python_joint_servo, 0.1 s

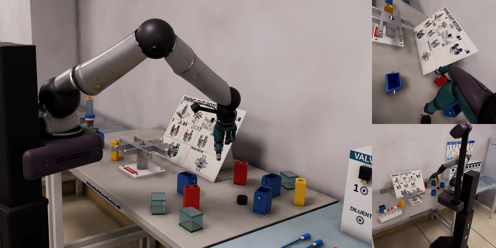R joints 73 60 52 89 -11 38 -71, 528 -237 158, -1 1 -100, 81 59 0, 93, tips 15 -7 125, 24 101 125, 6 101 125, -10 40 66, -21 39 60. Torso joints 755. Base. Camera -640 -1048 589, 75 62 -23, 64 -77 3
arm.servo_j([1.273, 1.040, 0.908, 1.551, -0.185, 0.655, -1.235])
arm.gripper.move(0.093)
arm.move_thumb(0.015, -0.007, 0.125)
arm.move_index(0.024, 0.101, 0.125)
arm.move_middle(0.006, 0.101, 0.125)
arm.move_ring(-0.010, 0.040, 0.066)
arm.move_little(-0.021, 0.039, 0.060)
torso.move(0.755)
base.move(0.000, 0.000, 0.000)

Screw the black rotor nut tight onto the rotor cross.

arm.servo_j([1.303, 1.112, 0.858, 1.425, -0.181, 0.651, -1.240])
arm.move_thumb(0.015, -0.008, 0.124)
